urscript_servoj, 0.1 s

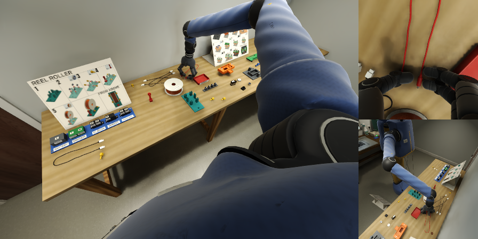R joints 97 47 -124 68 -61 16 -98, 889 -557 856, 3 5 -100, -84 -54 -6, 19, tips 0 -21 158, 15 20 160, -15 20 160. Torso joints 755. Base. Camera 120 -44 1560, 50 -29 -82, -50 -87 0
servoj([1.6878, 0.8146, -2.1688, 1.1904, -1.0608, 0.2851, -1.7148])
rq_move(223)
set_thumb([0.000, -0.021, 0.158])
set_index([0.015, 0.020, 0.160])
set_middle([-0.015, 0.020, 0.160])
set_torso([0.755])
set_base([0.000, 0.000, 0.0000])

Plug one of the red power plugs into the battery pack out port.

servoj([1.6900, 0.8157, -2.1721, 1.1896, -1.0679, 0.2866, -1.7181])
rq_move(237)
set_thumb([0.000, -0.016, 0.159])
set_index([0.015, 0.016, 0.160])
set_middle([-0.015, 0.015, 0.160])
